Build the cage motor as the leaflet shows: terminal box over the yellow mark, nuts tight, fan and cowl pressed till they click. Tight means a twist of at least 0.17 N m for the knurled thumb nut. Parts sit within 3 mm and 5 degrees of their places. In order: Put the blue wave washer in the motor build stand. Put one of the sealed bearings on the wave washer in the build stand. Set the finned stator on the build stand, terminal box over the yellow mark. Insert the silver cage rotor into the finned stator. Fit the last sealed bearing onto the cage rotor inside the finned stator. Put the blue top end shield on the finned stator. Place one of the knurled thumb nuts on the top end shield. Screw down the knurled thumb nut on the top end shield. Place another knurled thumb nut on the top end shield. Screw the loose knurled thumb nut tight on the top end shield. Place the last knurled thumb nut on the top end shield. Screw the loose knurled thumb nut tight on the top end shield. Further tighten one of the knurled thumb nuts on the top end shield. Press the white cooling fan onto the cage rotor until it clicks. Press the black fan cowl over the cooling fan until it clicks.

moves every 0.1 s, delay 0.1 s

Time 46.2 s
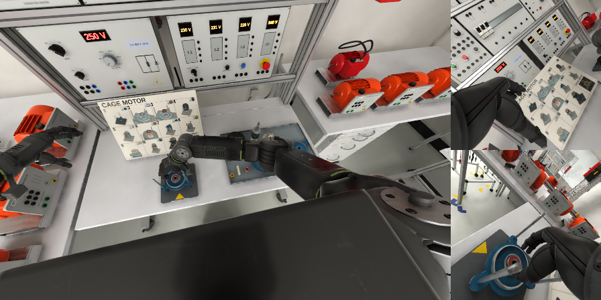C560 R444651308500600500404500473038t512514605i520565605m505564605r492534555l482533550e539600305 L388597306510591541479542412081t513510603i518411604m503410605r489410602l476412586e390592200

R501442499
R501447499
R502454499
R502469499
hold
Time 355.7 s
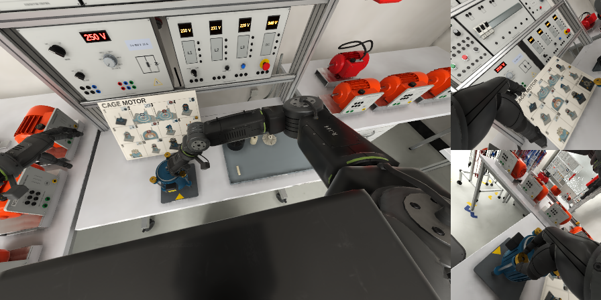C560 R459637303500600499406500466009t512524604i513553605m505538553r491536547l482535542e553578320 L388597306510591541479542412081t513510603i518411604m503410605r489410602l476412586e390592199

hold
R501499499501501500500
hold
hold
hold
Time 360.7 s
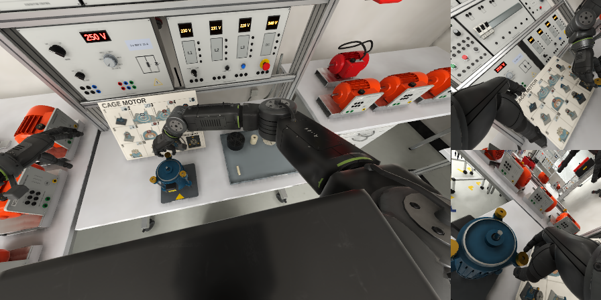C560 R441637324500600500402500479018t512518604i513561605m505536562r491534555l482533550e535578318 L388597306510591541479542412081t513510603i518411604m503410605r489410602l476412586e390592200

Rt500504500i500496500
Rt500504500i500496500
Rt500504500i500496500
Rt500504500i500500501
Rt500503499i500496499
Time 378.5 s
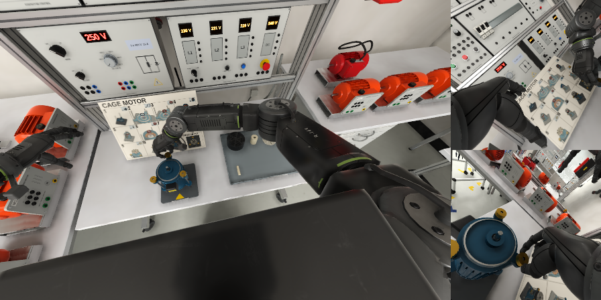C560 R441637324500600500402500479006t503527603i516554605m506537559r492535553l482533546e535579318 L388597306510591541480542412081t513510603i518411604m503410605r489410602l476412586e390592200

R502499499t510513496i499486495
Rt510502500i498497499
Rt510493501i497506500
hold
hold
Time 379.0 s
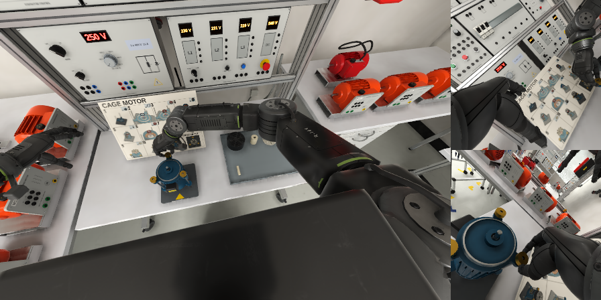C560 R441637324500600500402500479014t512522604i513558605m506537559r492535553l482533546e535579318 L388597306510591541479542412081t513510603i518411604m503410605r489410602l476412586e390592199

Rt501498500
Rt499499500
Rt500501500
Rt500499500m500500501
Rm500499503r500500502l500499503
Rt499499500r500499502
R501499499500498501500t499498500i500501500r500500502l500500503
R501499499500493501500r500500501
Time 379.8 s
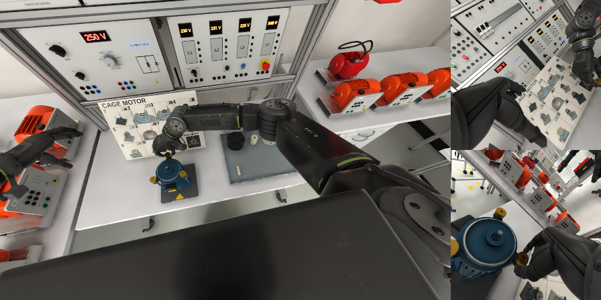C560 R441637324500600500402500479016t513520604i512560605m506536562r492534555l482532549e535579318 L388597306510591541479542412081t513510603i518411604m503410605r489410602l476412586e390592200

R501499499500487501500
R501499500499483500500
R501499499499484500500
R500498499500489500500
R501499499
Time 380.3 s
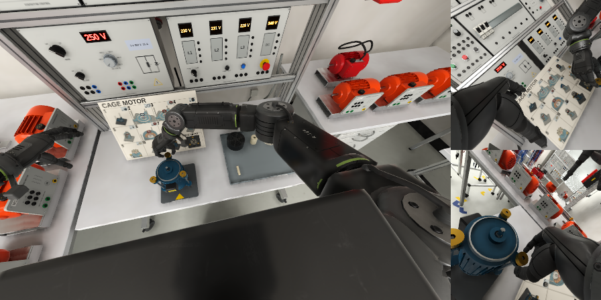C560 R441637324500600500407500463018t512518604i512561605m506536562r492534555l482533550e532580317 L388597306510591541479542412081t513510603i518411604m503410605r489410602l476412586e390592200

hold
hold
hold
Rt500504500i500497500
Ri500496500
Rt500504500
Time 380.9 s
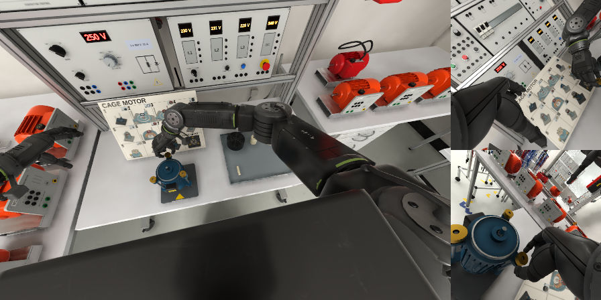C560 R441637324500600500408500460015t512521604i512559605m506536562r492534555l482533550e532580317 L388597306510591541479542412081t513510603i518411604m503410605r489410602l476412586e390592200

Rt500503500i500496500
Rt500503500i500496500
Rt500503500
Rt501504499i501496499
Rt502519493i503481493m500500498r500500498l500500498
Rt504533485i506468484m500500497
Rt505537480i507464479r500500497l501500498
Rt505537480i508464479m500500497l501501498
Rm500500497r500500498
Ri507464479r500500498l500500498
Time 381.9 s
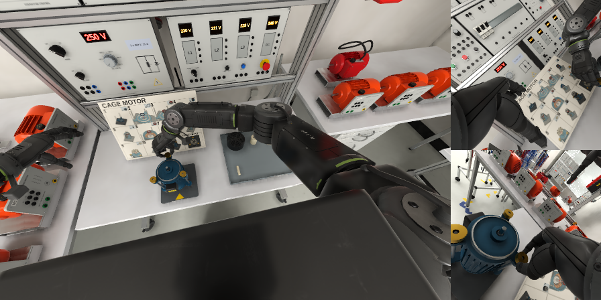C560 R441637324500600500408500460008t512525604i513555605m506537558r492534552l482534547e532580316 L388597306510591541479542412081t513510603i518411604m503410605r489410602l476412586e390592199

Rm500500497r500500498l500500498
hold
Rm500500498r500500498l500500498
hold
R501499499500503500500m500501498r500500498l500501498
R501499499500507500500
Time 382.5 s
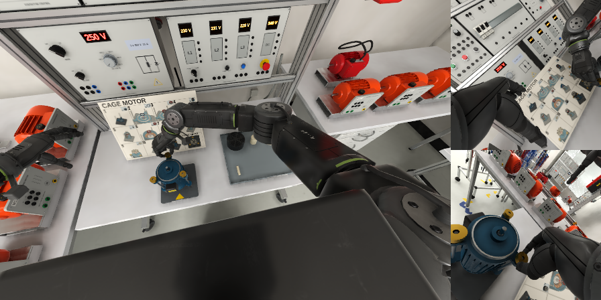C560 R441637324500600500408500460008t512525604i513555605m506537554r492534549l482534544e532580317 L388597306510591541479542412081t513510603i518411604m503410605r489410602l476412586e390592199

R501499499500510500500e505496503
R501499499500512500500t506537480r499501499
R501499499500511500500
R501499500500509500500
R501499499500507500500
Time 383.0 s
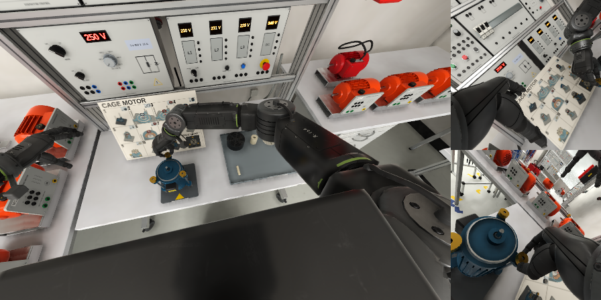C560 R441637324500600500404500474008t510526604i514555605m506538553r491535548l482535543e534578318 L388597306510591541479542412081t513510603i518411604m503410605r489410602l476412586e390592200

R501499500500506501500
R501499500500506500500t510537480r500501499
R501499500500507500500
R501499500500507500500
R501499499500507500500
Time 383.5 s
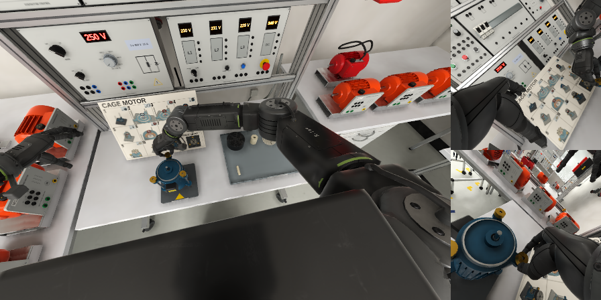C560 R441637324500600500402500482008t510526604i514555605m506538553r491536547l482535543e535578318 L388597306510591541479542412081t513510603i518411604m503410605r489410602l476412586e390592200

R501499499500506500500t510534482i506467482
R501499498500506500500t511536479i507464479
R501499499500506500500
R501499499500506500500t511537479
R501499499500506500500
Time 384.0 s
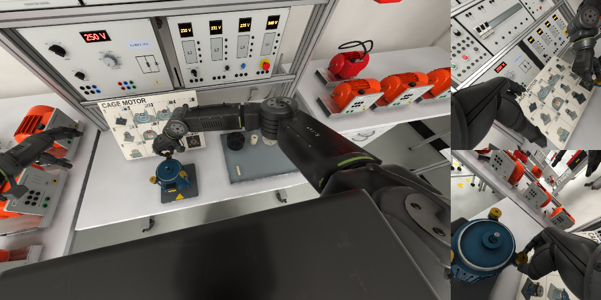C560 R441637324500600500400500491008t509526603i513555605m506538553r491536547l482535543e536578318 L388597306510591541479542412081t513510603i518411604m503410605r489410602l476412586e390592199

R501499498500507500500
hold
R501499499501504500500t513536479e500496501
R501499499501503500500
R501499499500503500500
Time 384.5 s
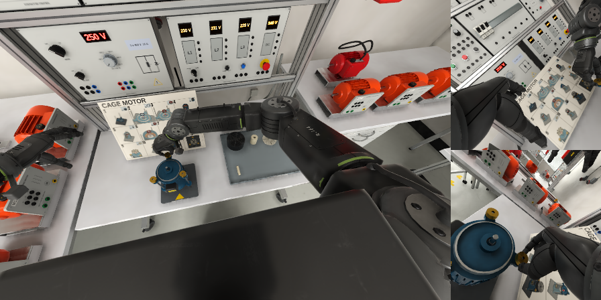C560 R441637324500600500400500497007t509526603i514555605m506538553r491536547l482535543e537577319 L388597306510591541479542412081t513510603i518411604m503410605r489410602l476412586e390592199

R501499499500503500500
Rt514536479i507465480
R501499499500503500500
R501499499500500500500
hold
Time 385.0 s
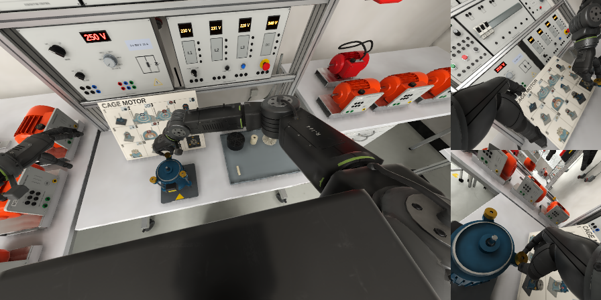C560 R441637324500600500400500500007t509526603i513555605m506538553r491536547l482535543e537577319 L388597306510591541479542412081t513510603i518411604m503410605r489410602l476412586e390592199

Rt515537479
hold
hold
R501499498500503500500
R501499498500506500500
hold
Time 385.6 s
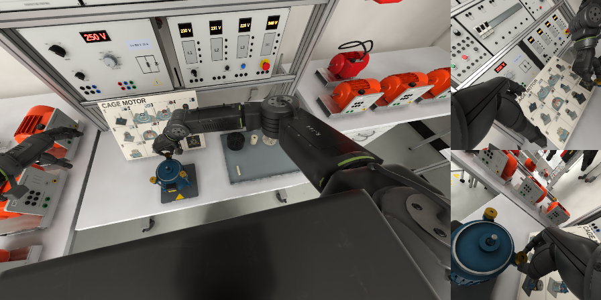C560 R441637324500600500400500500007t510526603i513555605m506538553r491536547l482535543e537577319 L388597306510591541479542412081t513510603i518411604m503410605r489410602l476412586e390592199

Rt515537478
hold
hold
hold
R501499498500504500500
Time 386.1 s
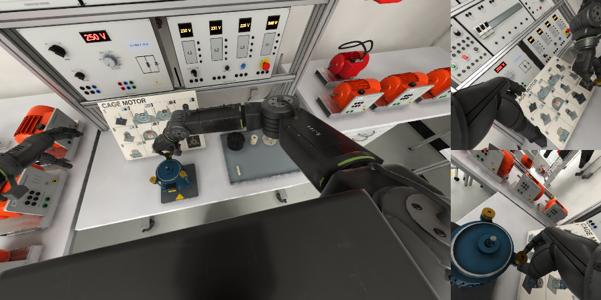C560 R441637324500600500400500503008t510526604i513555605m506538553r491536547l482535543e537577319 L388597306510591541479542412081t513510603i518411604m503410605r489410602l476412586e390592199

R501499498500507500500
R501499498500509500500
R501499498500510500500t515537477
Rt513536478i508467481
hold
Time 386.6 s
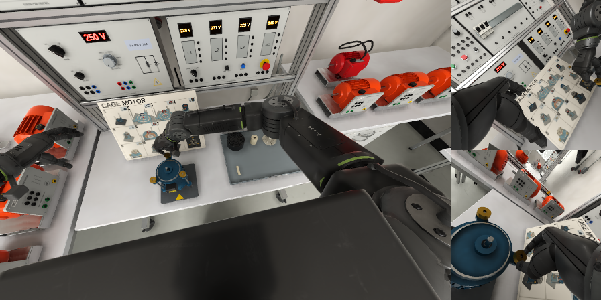C560 R441637325500600500401500512006t513527603i513554604m506538553r491536547l482535543e537577318 L388597306510591541479542411081t513510603i518411604m503410605r489410602l476412586e390592199

hold
Rt504534481i507466480
hold
hold
R501499497500500500500
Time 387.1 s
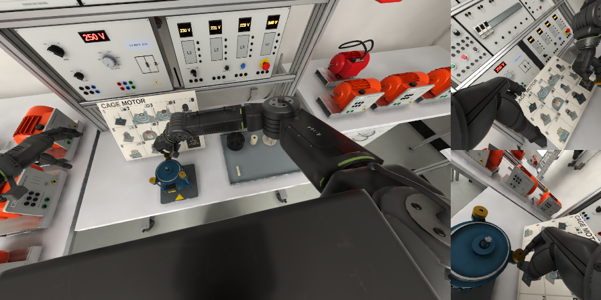C560 R440635321500600500401500515000t507537600i513551604m506538553r491536547l482535543e536575314 L387595301510591541480542411081t513510603i518411604m503410605r489410602l476412586e389590194

R505499497t508516491i507467479
hold
Ri507468479
Rt508515490i507466478
hold
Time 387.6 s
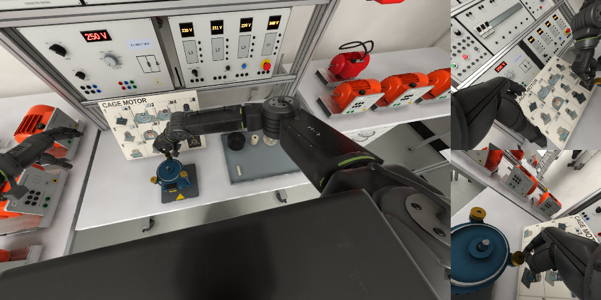C560 R442637326500600500401500515000t508548596i514549604m506538553r491536547l482535543e539577318 L389598306510591541479542412081t513510603i518411604m503410605r489410602l476412586e391592199

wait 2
Rt507509494i506472484m500499501r500500501l500500501
Rt505491503i502490496m500498503r500500503
Rt502473507i500509502m499499505r500498507l500499504
Rt502469507i500514502m499499508r500499504l501498506
Rt502467508i499515502
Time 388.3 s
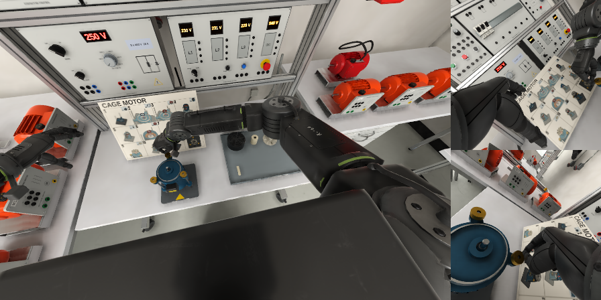C560 R442637325500600500401500515000t508544596i514553605m505537556r491534552l482534545e539577318 L389598306510591541479542412081t513510603i518411604m503410605r489410602l476412586e391592199

Rt505466507i499509501m500500504r500500502
Rt507479503i499502500m500500502
Rt503497500l500500501
Rt501506500i500498499r500500502
Rt499509500
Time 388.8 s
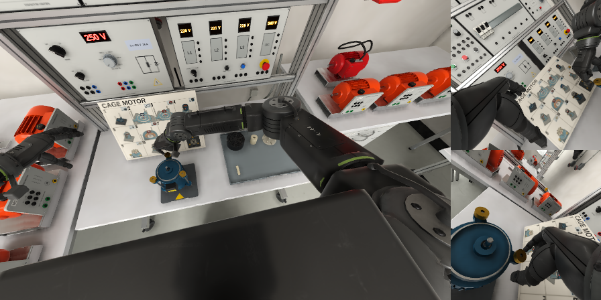C560 R441637325500600500401500515028t514509604i513563606m505536562r491534554l482533550e537577319 L388598306510591541480542412081t513510603i518411604m503410605r489410602l476412586e390592200

hold
hold
hold
R500499496500492500500i500499500
R499499493500484500500t500501500i500496499
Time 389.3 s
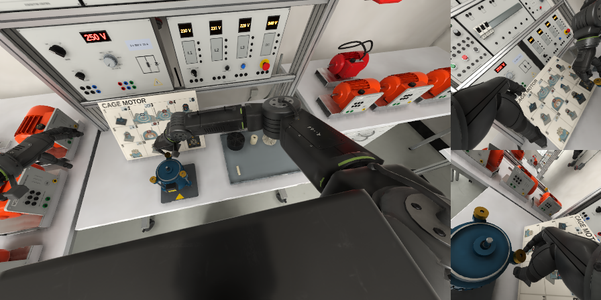C560 R441637325500600500401500513020t513517604i513562606m505537562r492534556l482533550e538577319 L388597306510591541479542412081t513510603i518411604m503410605r489410602l476412586e390592200

R498499492500478501500t500506499i500492498m500500499r500500498l500500499
R499499493500475501500t500501500i499500500m500500501r500499500l501500500
R499499495500475501500m500500501l501500500
R500499496500474500500i500504501m500500501r500500501
R501499497500475500500
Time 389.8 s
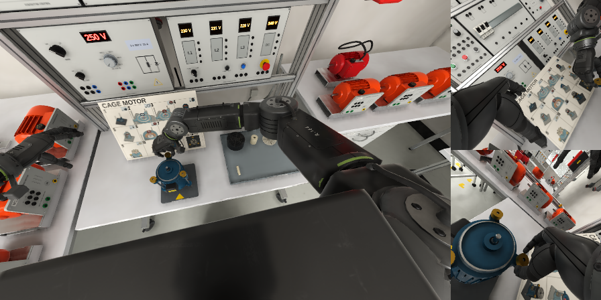C560 R441637323500600500402500481018t513518604i512561606m505536563r492533555l483533550e535578318 L388597306510591541479542412081t513510603i518411604m503410605r489410602l476412586e390592200

R501499497500476500500
R501499497500482501500
R501499497
hold
R501499499500499500500
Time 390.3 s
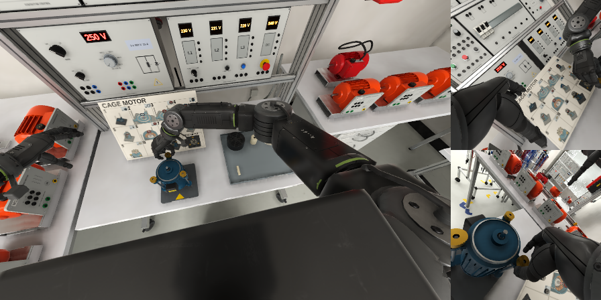C560 R441637322499600500409499459018t513518604i513561606m505536563r492534556l483533550e532579317 L388597306510591541479542412081t513510603i518411604m503410605r489410602l476412586e390592199

hold
hold
hold
R502499502
R503499504500501499500
R503499504
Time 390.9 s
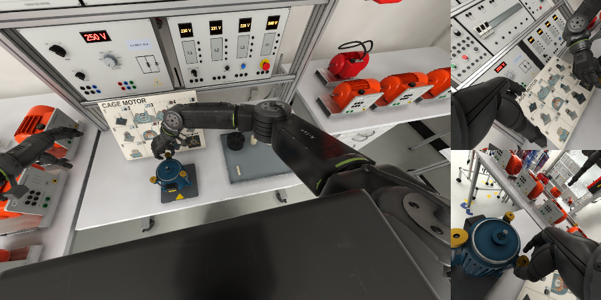C560 R441637323500600500409500459018t513518604i513561606m505536563r492534556l483533550e532579317 L388597306510591541479542412081t513510603i518411604m503410605r489410602l476412586e390592200

hold
hold
hold
Rt500503500i500497500
Rt500505500i500494500
Rt500505500
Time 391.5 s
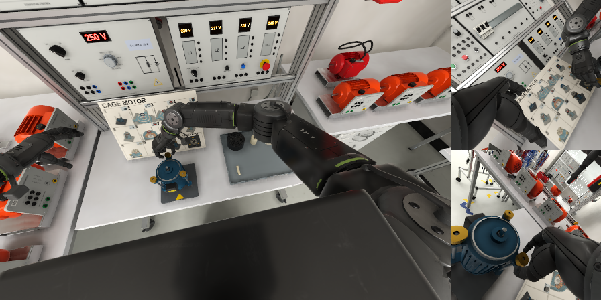C560 R441637323501600500408500460015t513520604i513559606m505536563r492534556l483533550e532579317 L388597306510591541479542412081t513510603i518411604m503410605r489410602l476412586e390592200

Rt500505500i500494500
Rt500504500i500494500
Rt501507498i501491497m500500499
Rt502522492i504476490m500500498r500500498l500500498
Rt504535482i507465480m500500497
Rt505538479i508463477r500500497l500500498
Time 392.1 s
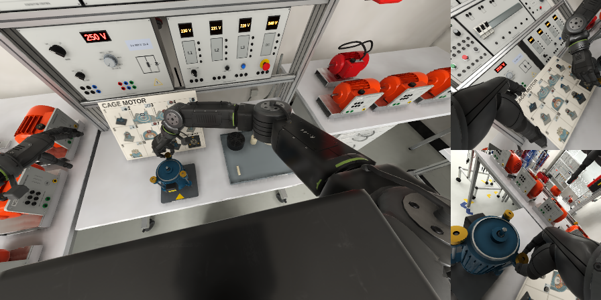C560 R441637323501600500408500460009t513524604i513554605m505536561r492534554l482533549e532579317 L388597306510591541479542412081t513510603i518411604m503410605r489410602l476412586e390592200

Rt505538479i508462477m500500497l500500498
Rr500500498
Rm500500497r500500498l501500498
R501499499i508462476r500500498
hold
Rm500500497r500500498l500500498
R501499499501502500500
R501499499501506500500
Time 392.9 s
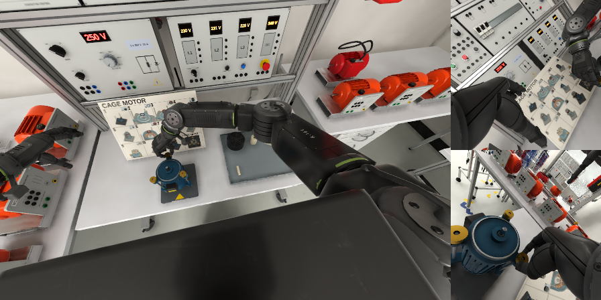C560 R441637324501600500408500460008t513525604i513554605m505537555r492534550l483533545e532579317 L388597306510591541479542412081t513510603i518411604m503410605r489410602l476412586e390592199

R501499499501509500500m500501498r500501498l500501499
R501499500500512500500
R501499500500511500500
R501499500500510501500e504495503
R501499500500508501500
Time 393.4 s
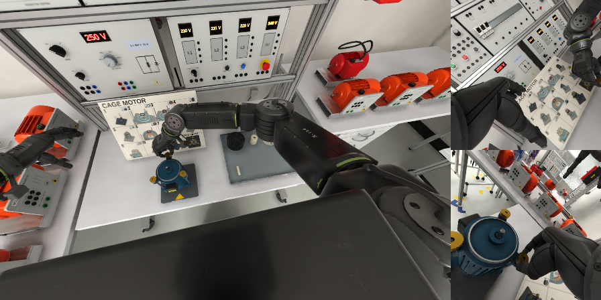C560 R441637324501600500404501472008t511525604i513554605m505538553r492534548l482534544e534578318 L388597306510591541479542412081t513510603i518411604m503410605r489410602l476412586e390592200

R501499500500507501500
R501499500500506500500
R501499500500506500500
R501499500500506500500
hold
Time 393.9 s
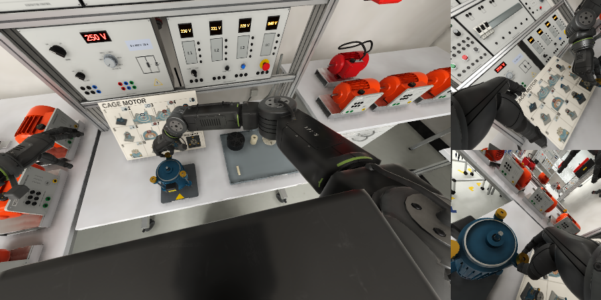C560 R441637323500600500402500481008t509525604i514554605m505538553r492534548l482534544e535577319 L388598306510591541479542412081t513510603i518411604m503410605r489410602l476412586e390592200

R501499501500503500500t510537479i507463477r500501499l500501499
R501499499500500500500
hold
hold
Rt511538479r499501500
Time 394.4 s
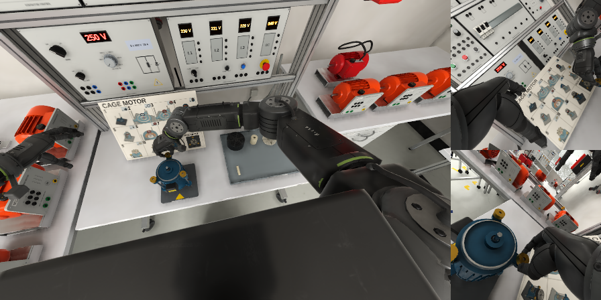C560 R441637323500600500401500483008t509525604i514554605m505538553r492535547l482535543e535577319 L388598306510591541479542412081t513510603i518411604m503410605r489410602l476412586e390592200

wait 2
R501499500500501500500t512538478
R501499500500503500500
R501499500500505500500
R501499499500506500500
R501499499500506500500
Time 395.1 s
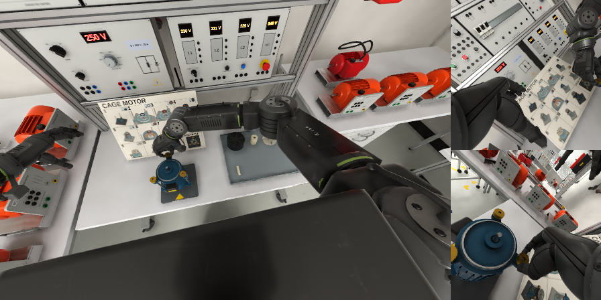C560 R441637323500600499401500486008t509525604i514554605m505538553r491536547l482535543e536577319 L388598306510591541479542412081t513510603i518411604m503410605r489410602l476412586e390592200

R501499499500505500500
Rt513538478i507463478
R501499499501503500500
R501499499500499500500
Rt515538478
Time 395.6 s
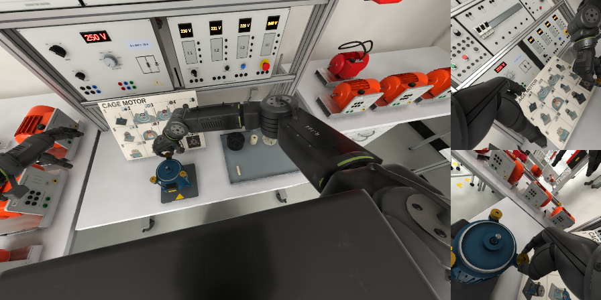C560 R441637323500600500400500491008t508525604i514554605m505538553r491536547l482535543e536576319 L388598306510591541479542412081t513510603i518411604m503410605r489410602l476412586e390592200

hold
hold
hold
R504500503500504500500t495518489i508465477
R507499504500506500500t493503501i507470480
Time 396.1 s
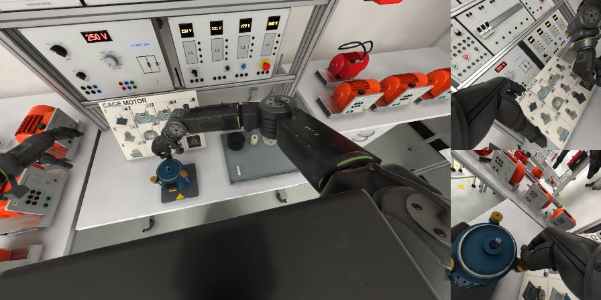C560 R440637322500600499401500489000t524556588i514543602m505538553r491536547l482535543e536577319 L387598306510591541480542412081t513510603i518411604m503410605r489410602l476412586e390592200

R509499504500506500500
Rt494502500i507471480
R507499504501502500500i507469478
Rt493502500
Ri507469478
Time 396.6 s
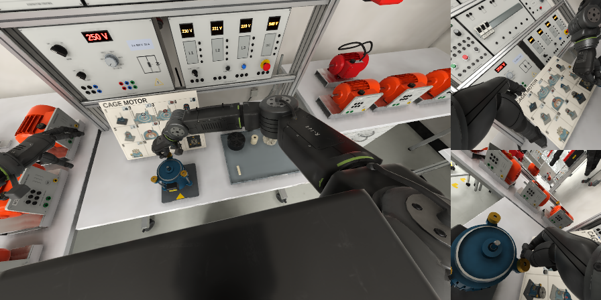C560 R441637322500600499400500494000t523556590i514544603m505538553r491536547l482535543e537577320 L389598307510591541480542412081t513510603i518411604m503410605r489410602l476412586e391592200

Rt493495504i505476485m500501498r500501498l500501499
R503499500500500500500t492488508i503484491
Rt492482510i501492495l500501498
Rt491476512i499500499m500501498r500501498l500501499
Rt491476512i498503500m500500501r500500501l500499501
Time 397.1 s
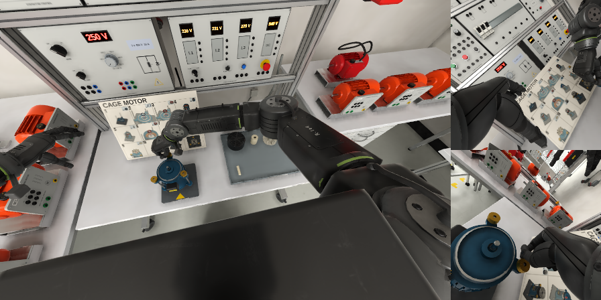C560 R440637322499600499400499494000t523550595i514545603m505539551r491537545l481536541e537577319 L389598307510591541479542412081t513510603i518411604m503410605r489410602l476412586e391592200

Rt493481508m500499503r500499503l501498503
Rt494490504i500496498m500498505r500498504l501498504
R502496501t496506496i503481491m500499504r500499503
R503489501t498519487i506469481
R503482501t499523483i507469478m500500499r500501499l500500499
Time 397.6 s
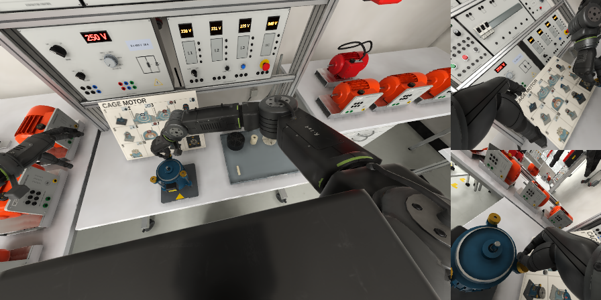C560 R440637322500600499400499494000t521540600i515545603m505537555r492535549l482534545e536576319 L388598307510591541480542412081t513510603i518411604m503410605r489410602l476412586e390592200

R502477500t498521485i505471480
R502480499t490489506i497510504m500499507r500498506l500499505
Rt490487509i497514508r500498507
Rt489490507i498511507
Rt490494504i499505504
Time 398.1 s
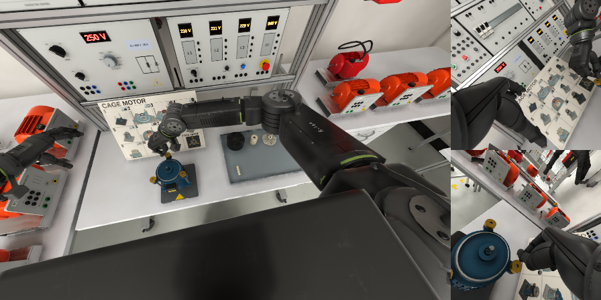C560 R440630322499600499400499494000t522542601i514542603m505536561r492534554l482533549e536573320 L388598306510591541479542412081t513510603i518411604m503410605r489410602l476412586e390592199

Ri500500502
Rt492495501i500498499
R501499499t492498500i500496498m500500498r500500498l501500498
R500499499t492497500i500498499
Rt492497501i499501500
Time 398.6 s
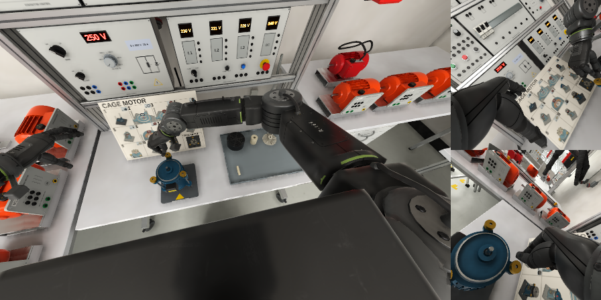C560 R440630322499600499400499494000t522540602i514540605m505536561r492534554l482533549e536573320 L388598306510591541479542412081t513510603i518411604m503410605r489410602l476412586e390592199

Rl500500501
Rl500500501
Ri498502500m500500501r500500501
Rt493497500
hold
R502500500500499500500t494496501i497503501
R503500501500495500500t495489502i496510502
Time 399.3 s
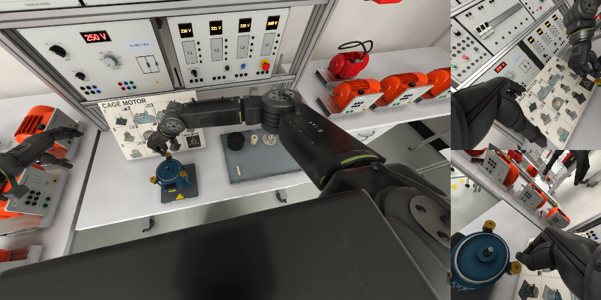C560 R440630322500600499400499494000t522539602i514540604m505536561r492534554l482533549e536573320 L388598306510591541479542412081t513510603i518411604m503410605r489410602l476412586e390592200

R504500503500491500500t494479502i495521503m500500501r500500501l500500501
R505499504501488500500t493474501i495525502
R505500504501488500500t496482500i497519500
Rt497491500i498511499
Rt498498500i499505498
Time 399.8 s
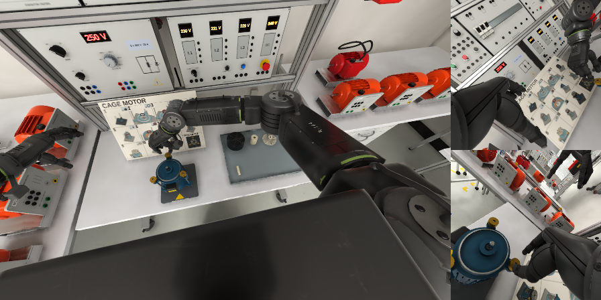C560 R441630323500600499402500482021t516515603i511561608m505536562r492534555l482533550e536574320 L388598306510591541479542412081t513510603i518411604m503410605r489410602l476412586e390592199

R502499500i500503498
hold
Rt499501501
hold
R501505499t499501501
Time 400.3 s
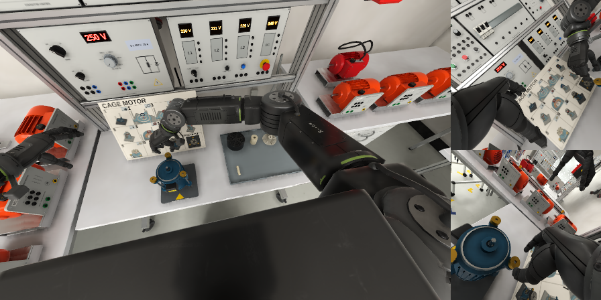C560 R441630324500600499402500480023t514514604i511564606m505536562r492534555l482533550e536574320 L388598306510591541479542412081t513510603i518411604m503410605r489410602l476412586e390592200

R502514499501499500500
R502520499
R502520499
R501514499t500501500
hold
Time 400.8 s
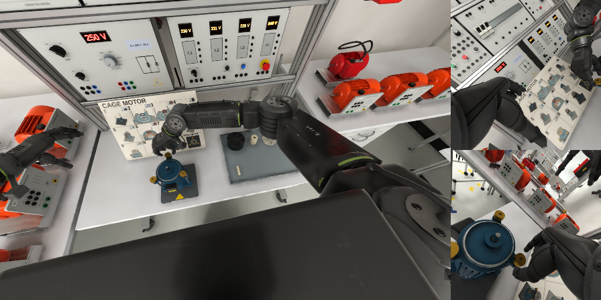C560 R441636324500600500402500479023t513515604i511564606m505536562r492534555l482533550e535578318 L388598306510591541479542412081t513510603i518411604m503410605r489410602l476412586e390592200

R501502499
hold
hold
R501500500500495501500t500502500i500498500
R501500500500489501500
R501500500500484501500t499501500
